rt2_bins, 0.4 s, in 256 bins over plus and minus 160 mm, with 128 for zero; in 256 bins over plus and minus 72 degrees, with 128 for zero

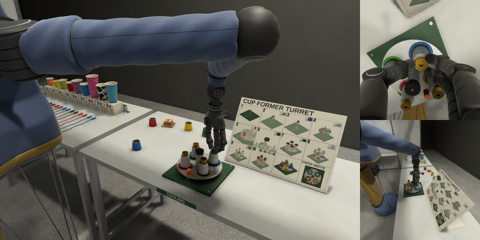R 667 -483 124, 0 0 -100, -50 -87 0, 17, tips 0 -21 176, 15 19 178, -15 18 178. Base. Camera -248 -944 710, 75 53 -40, 57 -82 -2

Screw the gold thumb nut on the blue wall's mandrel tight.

0 130 127 128 128 128 54 252 128 128 128 128 128 128 128 128 128 128 128 128
